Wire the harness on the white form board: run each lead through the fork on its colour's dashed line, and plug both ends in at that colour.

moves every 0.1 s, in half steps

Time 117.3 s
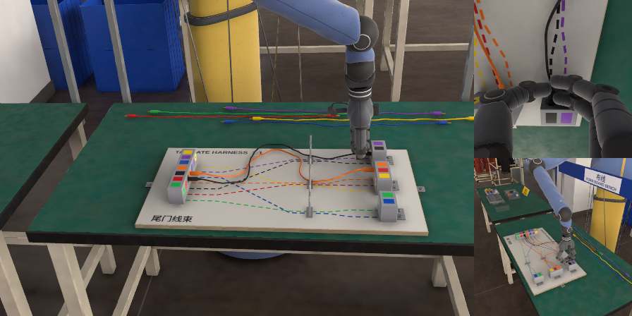C532 R577713585506600499517500598001t500485659i515506659m485511660e478571593

Rt500489500i500519501m500513500
Ri500511501m500509501
R498488502t500497500i500504500m500503500
R498478502e500484496
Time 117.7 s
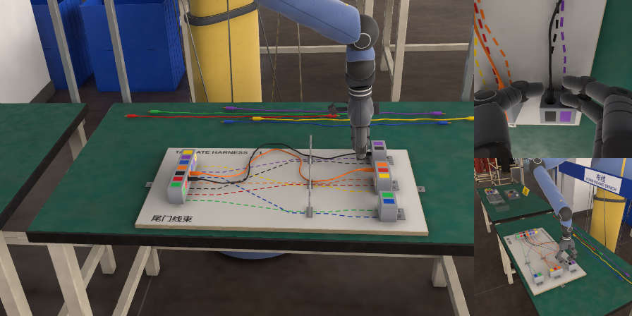C532 R577712585506600499517500599026t500475659i515523660m485523660e478570593

R498464502t500501500i500499500
R497452504500500502500
R490438503500498504500
R487434506501496506500
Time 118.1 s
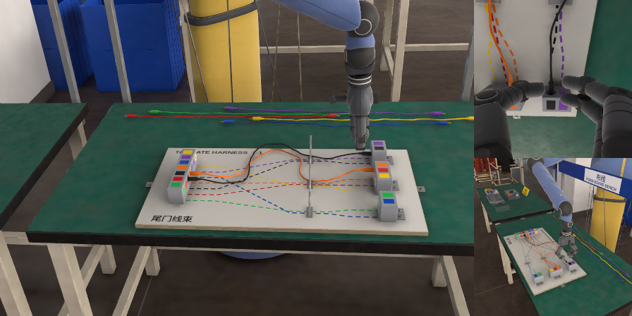C532 R576702585505600499517500599024t500476659i515523660m485523660e476564592

R486442504
R490458503500498504500
R496476502
hold
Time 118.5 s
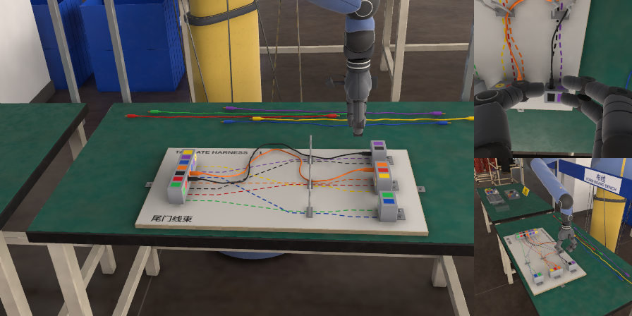C532 R573693585503600499515500599024t500476659i515523660m485523660e474559590

hold
R489490511
R477482523
R457478540e463490497
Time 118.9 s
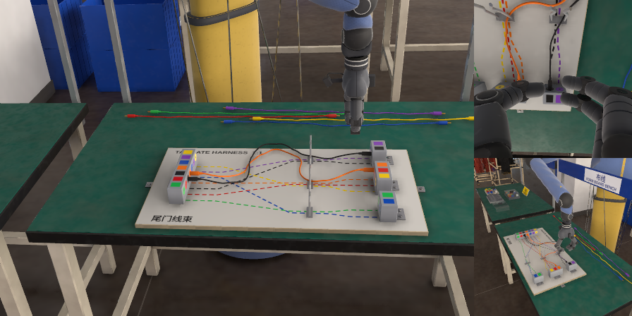C532 R571691587503600499515500599024t500476659i515523660m485523660e471558590

R439478556e447486497
R428484566500498502500
R424492568
R422500570
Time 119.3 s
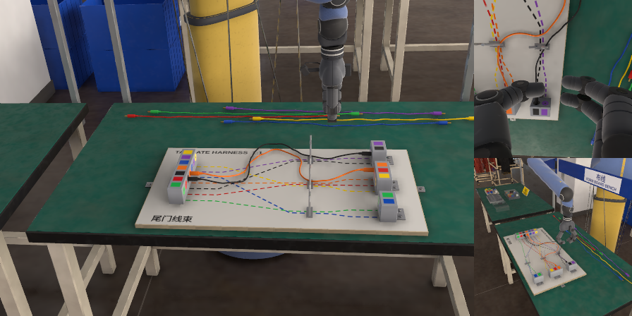C532 R556689601502600499514501599024t500476659i515523660m485523660e458556590

R422502570e436506506
R422508570e438506508
R420514572e439510510
R420520572e437516512
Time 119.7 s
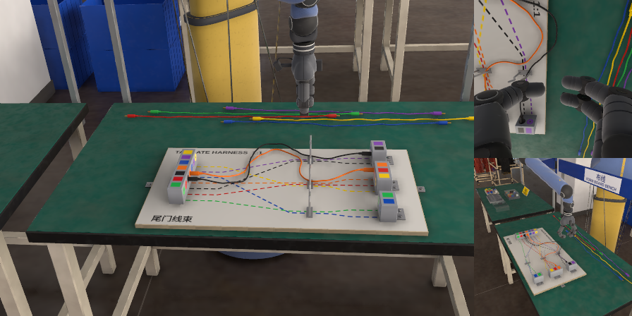C532 R539691616502600499514501599024t500476659i515522660m485523660e444557592

R422522570502500502500e441518513
R422522570e443518515
R422524570500498502500e443518515
R422522570e442518517
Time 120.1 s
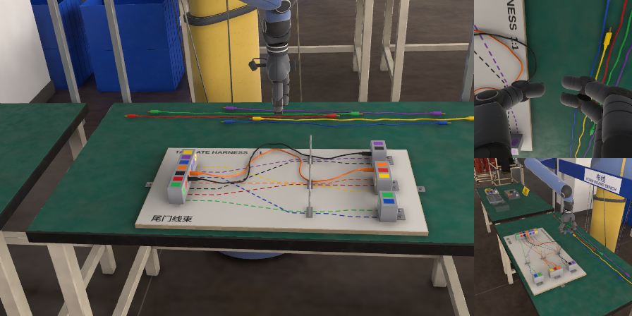C532 R521696631501600499513501599024t500476659i515522660m485523660e432561595

R422522570e440518520
R422522570e438518522
R422524570e438518524
R424524570e439518526
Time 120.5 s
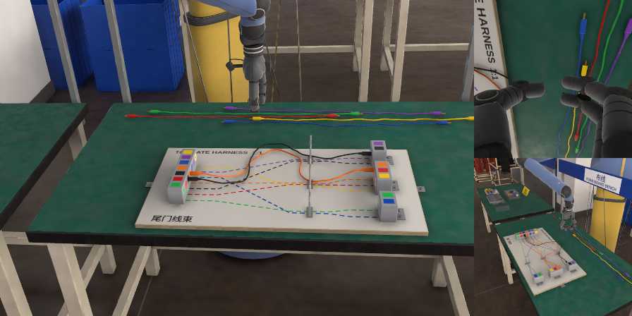C532 R506701644501600499513501599024t500476659i515522660m485523660e420565599

R426524568502500502500e439518526
R433528561e447518525
R446530549e457516524
R464526533
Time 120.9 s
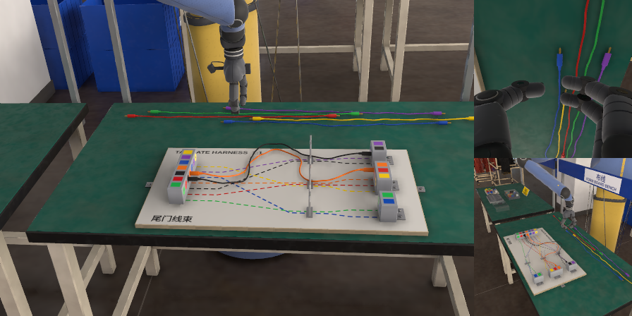C532 R489709659500600500513500599024t500476659i515522660m485523660e410570604

R480518521
R491508511
R499500504
R500498502
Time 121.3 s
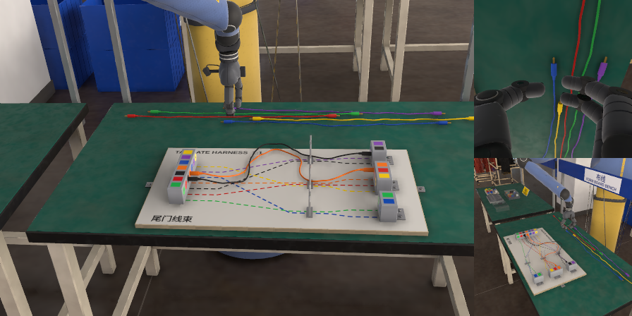C532 R486712661500600500513500599024t500476659i515522660m485523660e408571605

hold
R500500502500498500500
R500512504498496500500
R500526504498494500500
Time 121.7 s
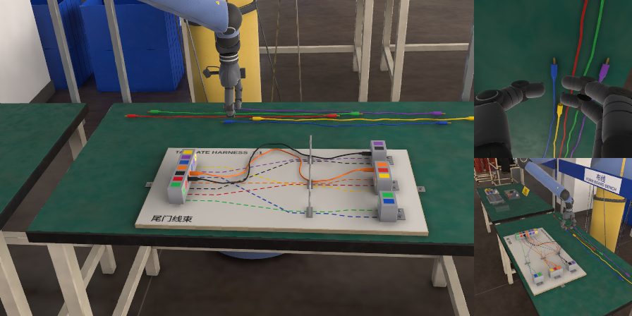C532 R486713661500600500512500599024t500476659i515522660m485523660e408572605

R499536504500492500500
R499538504500492500500
R499530504
R500520504
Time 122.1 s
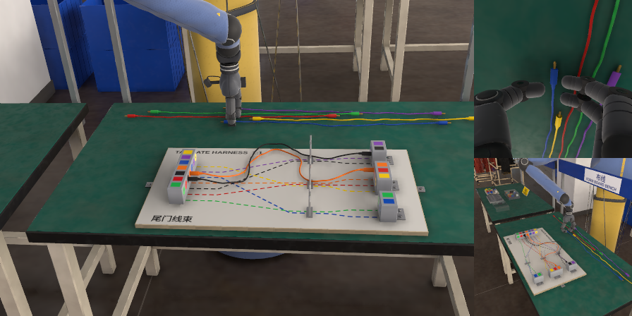C532 R486722661500600500507500600024t500476659i515522660m485523660e410577606

R500514502e498500500
R500512502
hold
Rm500500501
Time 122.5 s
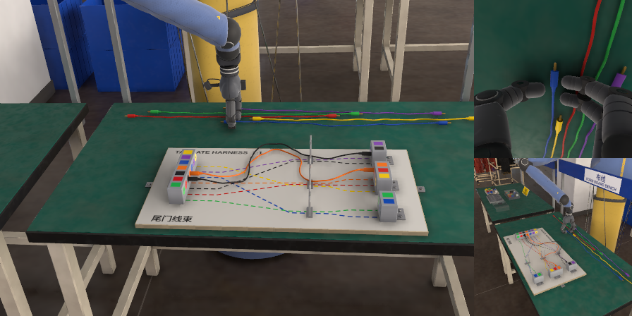C532 R486724661500600499507501600024t500476658i515522659m485523659e411577605

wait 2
Rt500504501i500496501m500496501
hold
Ri500496501m500496501
Rt500503500i500495500m500495500
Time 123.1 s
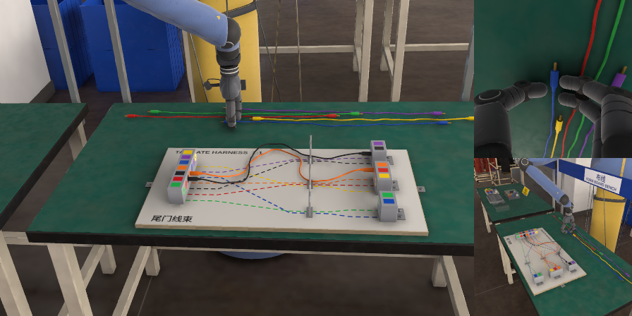C532 R486723661500600500507500600017t500480658i515519660m485519660e411577605

Rt500503500i500495500m500495500
Ri500495500
Rt500503501i500496501m500496501
Rt500503501i500496501m500496501
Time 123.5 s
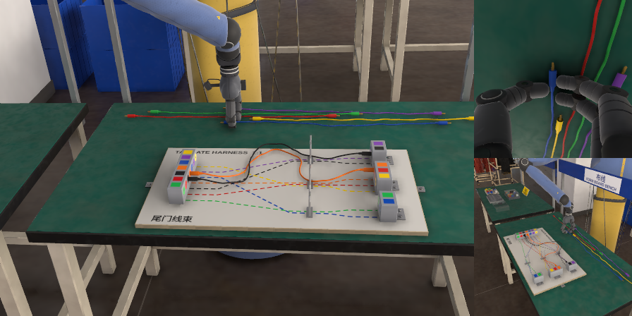C532 R486724661500600500507500600009t500483658i515513659m485514659e411577605

Rt500503501i500496501m500496501
Rt500498500i500500501m500496500
Rt500498500i500501500m500495500
Rm500495500
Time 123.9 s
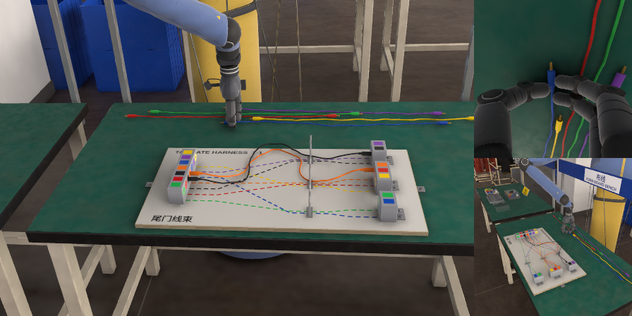C532 R486724661500600500507500600005t500483658i515512660m485510660e411577605

hold
R500502502m500496501
Rm500496501
Rt500500501m500499501
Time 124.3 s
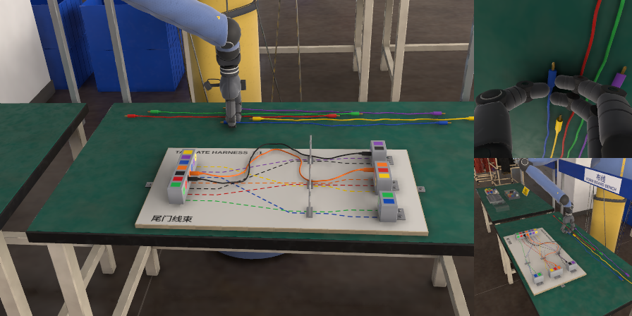C532 R486724661500600500507500600004t500483658i515512659m485505659e411577605

R500502502500500500500t500505499i500497499m500499499
Rt500509496i500493497m500496497
Rt500513494i500490496m500492495
hold
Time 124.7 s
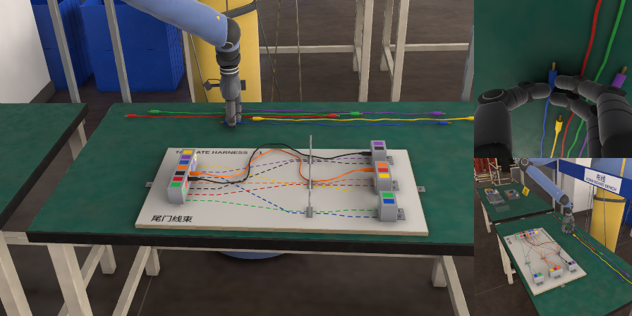C532 R486724661500600500507500600000t500485657i515512659m485505659e411577606

R500498502
R500490502m500492496
R500484502i500490496
R502480502t500508496i500492497m500494497
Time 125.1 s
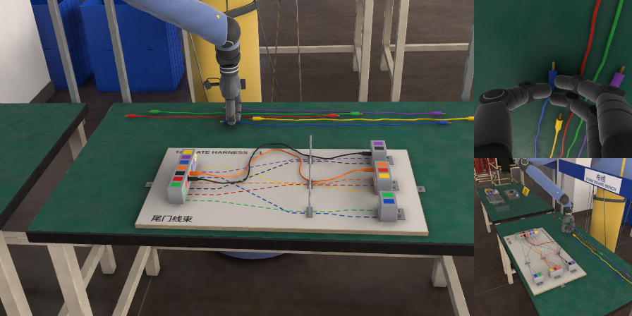C532 R486722661500600500507500600000t500486658i515511660m485504659e410577606

R502476502t500505498i500495498m500496499
R500474502
R500478504m500496498
R500488504
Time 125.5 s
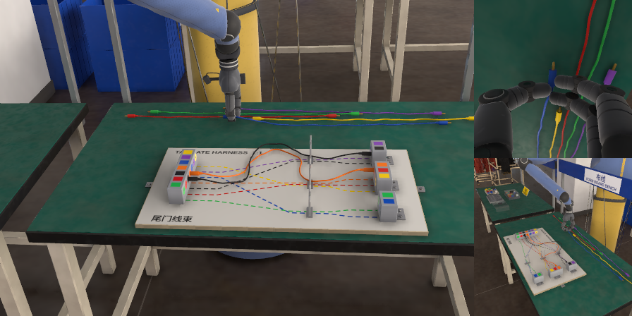C532 R486718661500600500507500600000t500486658i515511660m485505660e409574605

hold
hold
hold
R500490500498500500500t500507497i500493497m500495497
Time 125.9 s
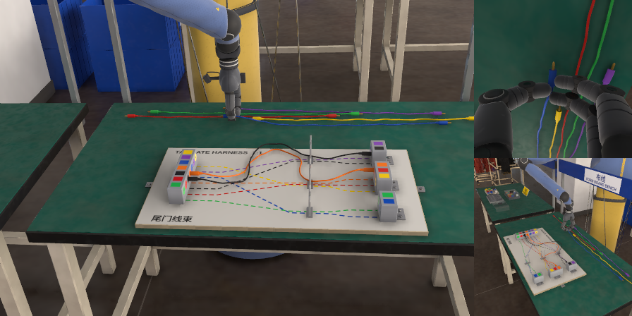C532 R486717661500600500507500600000t500486658i515511660m485505660e409574605

R499482494496500500500t500508495i500492496m500494496
R497472478492500503500
R495464458490500503500t500508495
R494462434488502503500t500509495i500491496m500493496e476460499
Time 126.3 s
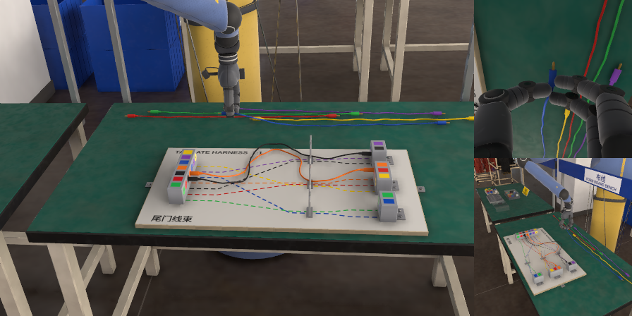C532 R485711654499600494507506600000t500486658i515511660m485504660e407571605

R492466416488502503500i500492496e472456502
R488468407486500504500i500491496
R488468405486500504500i500492496
R488470405486502504500t500510494i500491495m500492496
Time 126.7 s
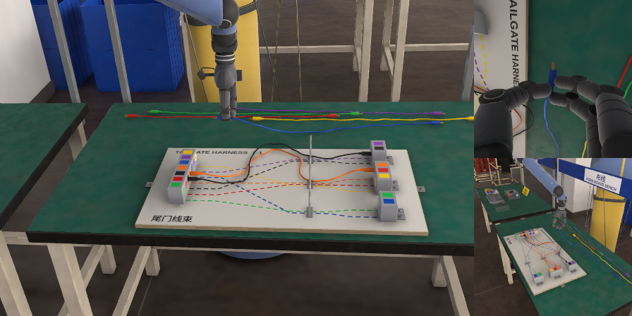C532 R482704632497599485508515599000t500486658i515511661m485504660e401562606

R490476403486502504500t500510495m500493496
R488488403486502504500e481476506
R486500403486502504500t500509495i500492496
R486508403486500504500t500510494i500490495m500492495
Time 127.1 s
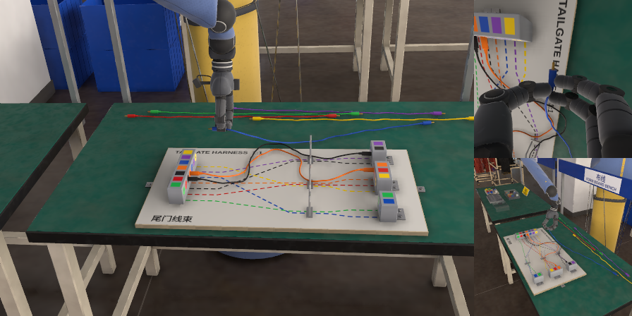C532 R480703613494597477508523597000t500486659i515511661m485504660e397557608

R484512403486500504500t500512492i500489494m500491494
R484512403486502504500t500514491i500488493m500489493
R486512405486502504500t500515490i500486492m500488492
R486516417488500501500t500517489i500485491m500487491e500498500
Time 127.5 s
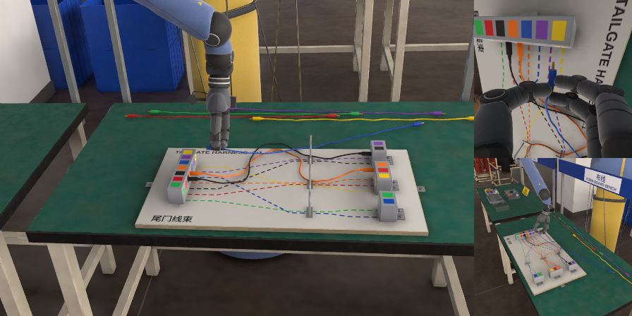C532 R475707588491594468508533594000t500486659i515510660m485504660e396557608

R486520433490500501500t500518488i500484491m500486491
R486522453
R484524470
R488520481
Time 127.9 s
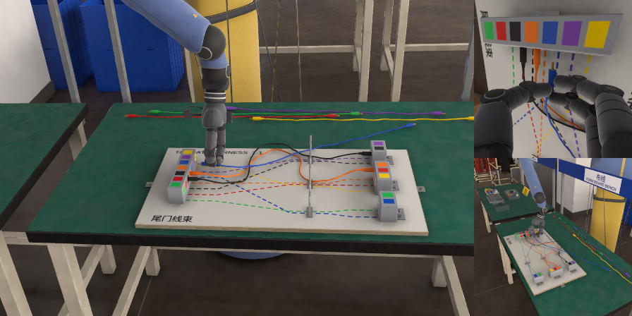C532 R472712578490593465508536593000t500487659i515510660m485504660e397558608

R493512491t500517489i500486492m500487492
R498504498t500513492i500488494m500490494
R500498502t500510494i500491496m500493496
Rt500509495i500492496
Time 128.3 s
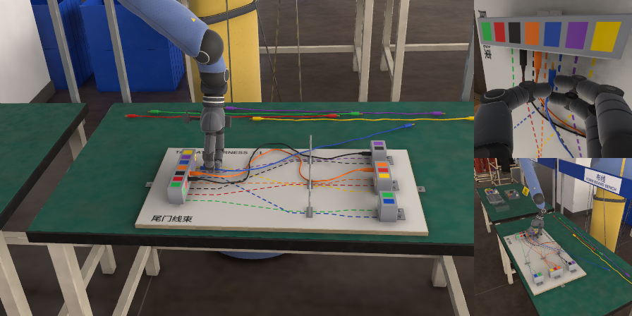C532 R471714577490593465508536593000t500486659i515510661m485504660e397559608

Rm500493496
R498496502
R493496505498504498500t500510494i500491495
R487494508498508496500
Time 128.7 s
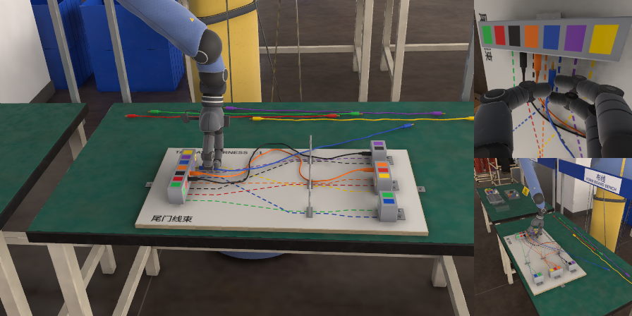C532 R470714577490593465509536593000t500486659i515510661m485504660e396559608

R485494508
R485496506500502498500
R482498504
R480498504
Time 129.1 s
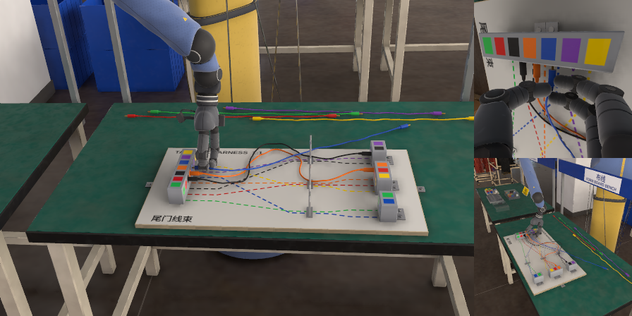C532 R467713577491593464512537592000t500486659i515510660m485504660e392558610

Rt500512492i500489494m500491494
R490498503t500514491i500488494m500489494
Rt500516489i500486492m500488492
Rt500518488i500485491m500487491
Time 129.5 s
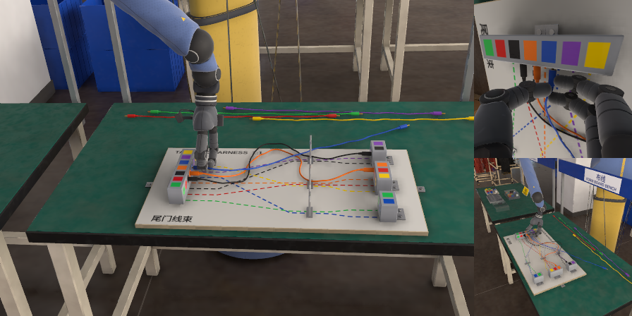C532 R467713577491593464512537592000t500486659i515510660m485503660e391557611

Rt500521486i500482490m500485490
R484500504
R476502505m500485490
R468504506i500482489
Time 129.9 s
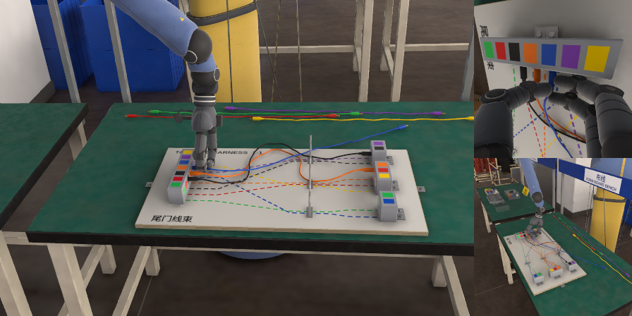C532 R465714577491593464512537592000t500487659i515510660m485503660e390557612

R463506507
R464506504
hold
hold
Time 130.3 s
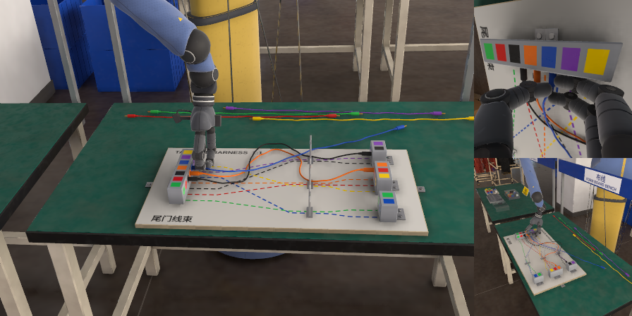C532 R465713577492593464512537592000t500487659i515511660m485503660e389557612

R470506506
R482502504
R497500504
R499500504
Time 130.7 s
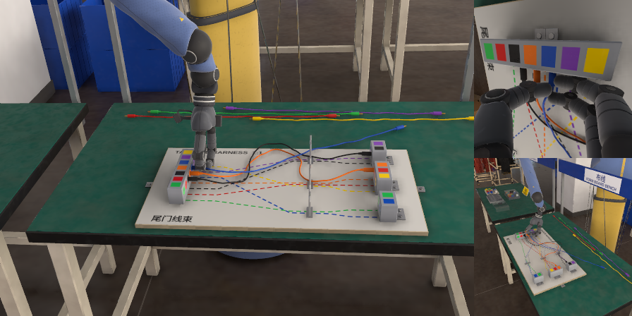C532 R465713577491593464512537592000t500487659i515510660m485502660e390558612

hold
hold
Ri500482490
R495498505t500513490i500489493m500493494
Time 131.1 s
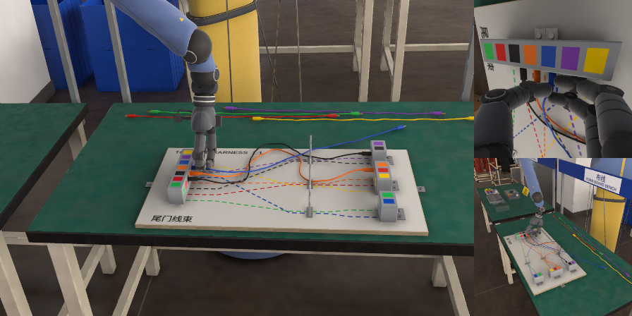C532 R465713577491593464512537592000t500487659i515510660m485502660e390558612

Rt500500496i500502497m500508498
Rt500490500i500511499m500519500
Rt500488501i500513500m500520500
Rt500488502i500512501
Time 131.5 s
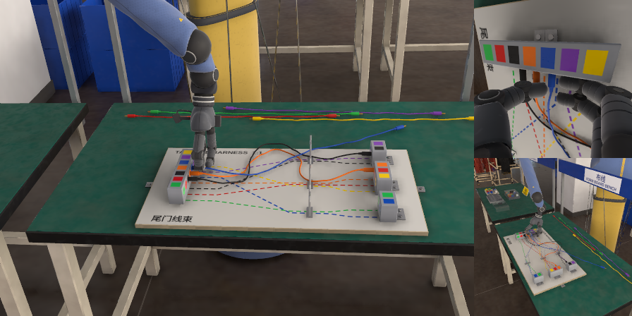C532 R465714578491593464512536592019t500478659i515520659m485519659e390558612

R503488506t500495500i500505501m500507501
R503476510m500501501
R501462512504500500500t500501499e489482505
R501448512510500499500
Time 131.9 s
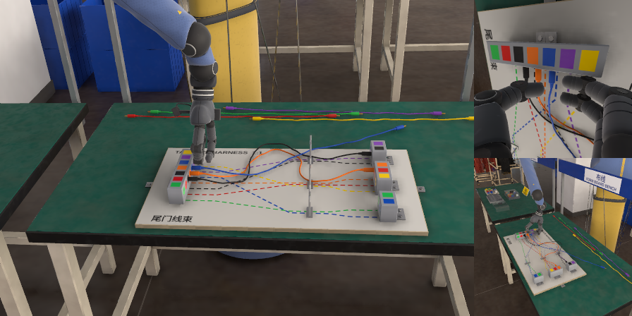C532 R465709579491593465512535593026t500475659i515523660m485523660e388555613

R503436506518500496500t500501500
R500430502526500495500
R500440500526500495500
R500454500520500496500
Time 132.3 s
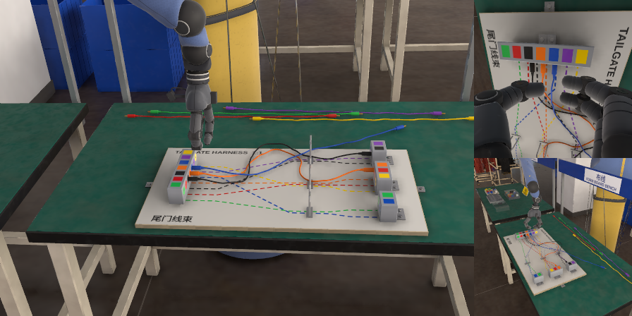C532 R465695580496598482513518597024t500476659i515523660m485522660e381549616

R502474502
R502490502504500500500
hold
hold
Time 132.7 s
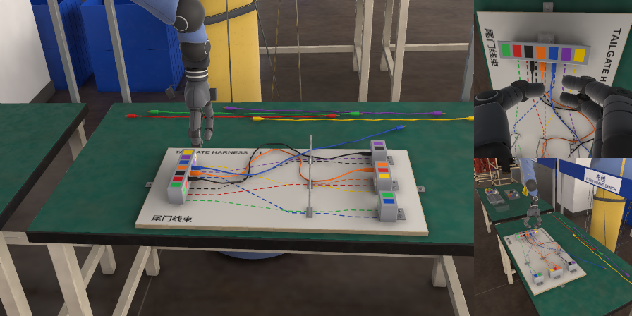C532 R465693580496599485513515598024t500476659i515523660m485522660e381548617

R511490507500498500500
R526480513
R549476522502496500500
R570476531502492502500e548496466
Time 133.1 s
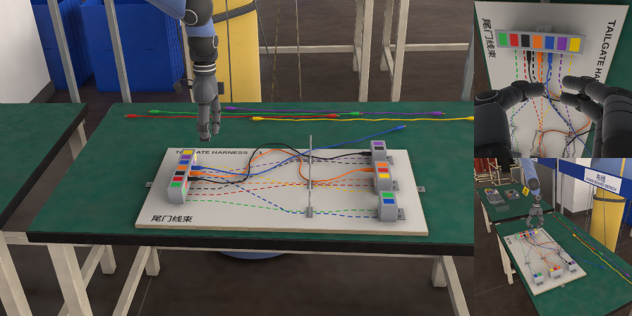C532 R471690582497599486511514598024t500476659i515523660m485522660e383548615

R587484535502492502500
R594492539504492501500
R596498542504490500500
R594498541502490500500
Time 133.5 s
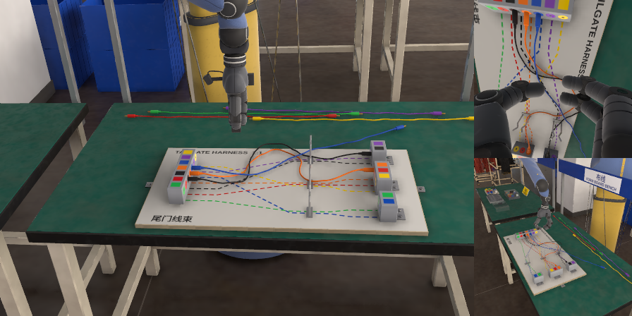C532 R491689590497599488504512599024t500476659i515523660m485522660e399550605

R594496541502492500500e584510461
R596496542504492500500
R596496542504490500500
R596498540504490500500
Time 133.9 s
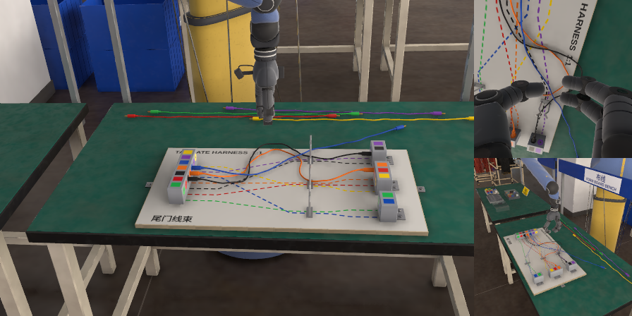C532 R512689598498599490498510599024t500476659i515523660m485522660e419553597

R596496540502492500500e592512474
R594498543502492500500e598510478
R594498541504492500500e595510482
R594500541504492500500
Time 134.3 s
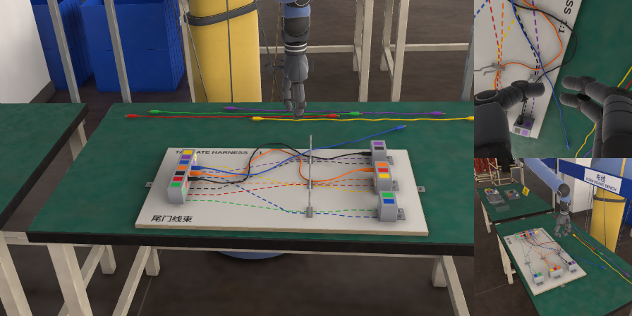C532 R536689608499600493491507599024t500476659i515523660m485522660e441555592

R594502541502490500500
R594506541502490500500
R594510541504492500500e595518498
R592512539504492500500e595516502
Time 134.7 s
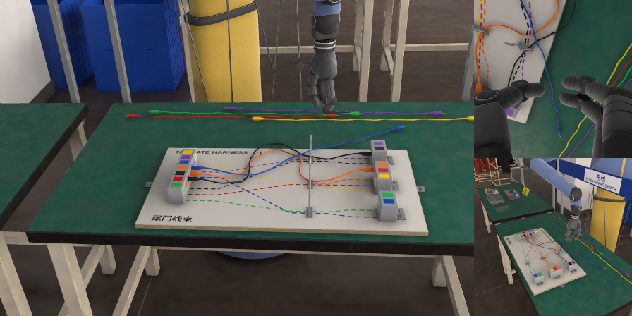C532 R557691616499600495484505599024t500476659i515523660m485522660e463559590

R594512541502492498500
R594512541502492498500
R592514539502490500500
R592514539502490500500e591518517
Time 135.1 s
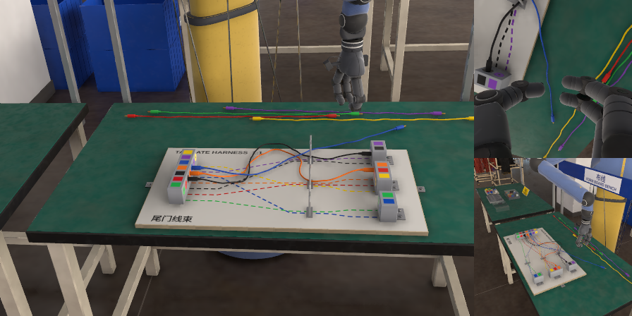C532 R577695624499600497477503597024t500476659i515523660m485522660e484563592

R594512541502492498500e587516519
R594512541502492498500e586518524
R590514541502492500500
R587516537502492500500
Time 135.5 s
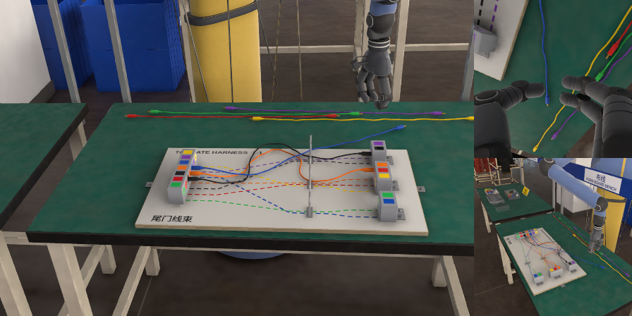C532 R598699633499600499471501596024t500476659i515523660m485522660e505567598

R577522533502494498500
R562526529502496498500
R541524519
R524516511
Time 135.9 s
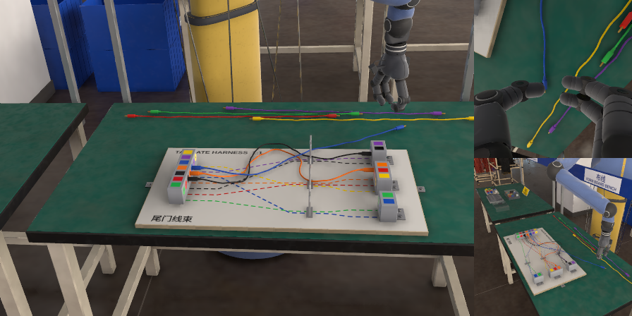C532 R610704637500600500469499595024t500476659i515523660m485522660e517572604

R509506505
hold
hold
R504514500
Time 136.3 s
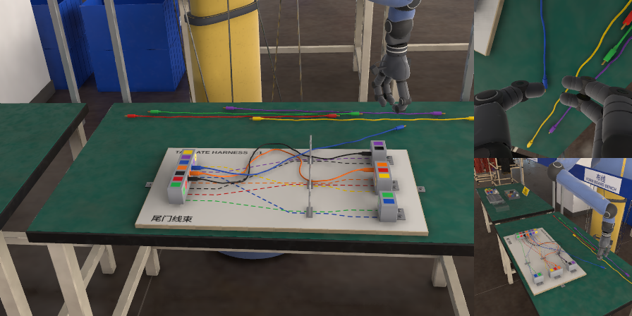C532 R611705638500600500469500595024t500476659i515523660m485522660e518573604

R507530493498498500500
R509542491498496500500
R511546489500496500500e516522514
R510546487
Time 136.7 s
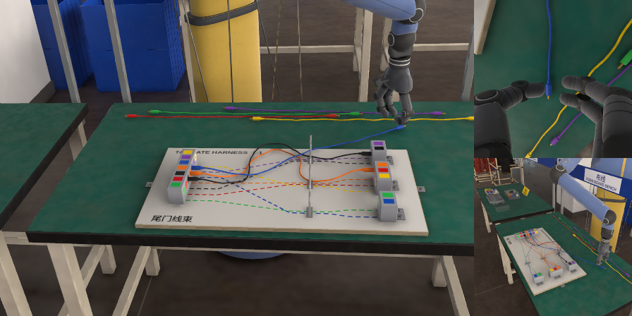C532 R613715635499600500466500594024t500476659i515523660m485522660e521577607

R511542489500498498500
R503534496
R500522500
R500514502
